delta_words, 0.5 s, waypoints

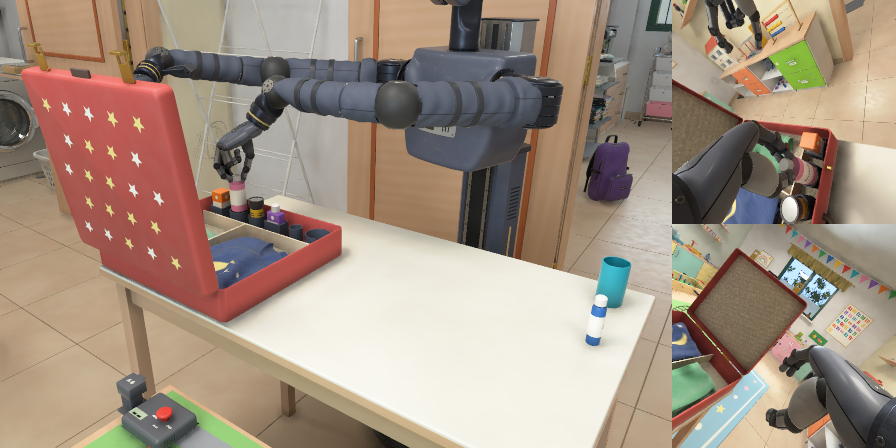R -482 271 1263, -12 87 -48, -22 -49 -84, 57, tips 15 11 125, 23 82 125, 7 83 125, -10 41 66, -21 39 59. L -237 393 1248, 0 100 0, 99 0 15, 13, tips 14 -33 124, 24 -59 125, 6 -63 125, -10 -43 56, -22 -42 51. Base. Camera 533, 0 38 92, 100 0 0

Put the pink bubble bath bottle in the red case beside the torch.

R right 0 open 1t500500500i500500500m500500500r500500500l500500500 L down 12 near 1 tipaway 0 close 13t501485495i499507498m500508497r500500500l501500500 B500500500
